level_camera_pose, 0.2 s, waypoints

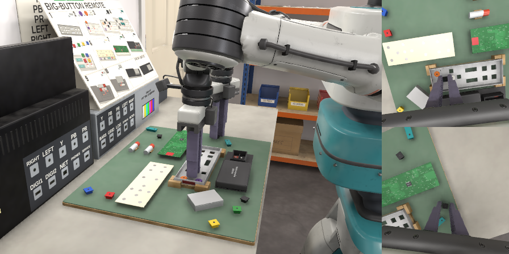R 94 390 972, 0 100 0, 71 0 70, 23. L 19 381 715, 0 100 0, 28 0 96, 14. Base. Camera 1267, 1 36 93, 100 -3 0
R524597493500600500571500570023 L505595429500600500528500596014 B500500500

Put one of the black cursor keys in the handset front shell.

R524597493500600500571500570012 L505595429500600500528500596029
